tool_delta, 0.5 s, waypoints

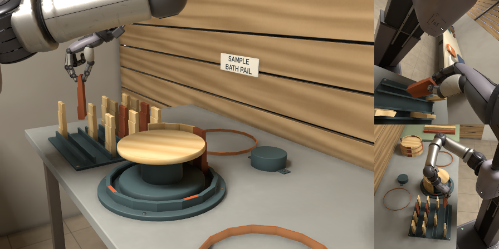R -271 171 969, -7 100 -1, -99 -7 -16, 4, tips 13 31 104, 20 47 105, 5 47 105, -8 35 47. Base. Camera 380, 0 29 96, 100 0 0

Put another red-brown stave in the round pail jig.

R548441470500497548496t501511497i499494498m500495498r500500500 B500500500
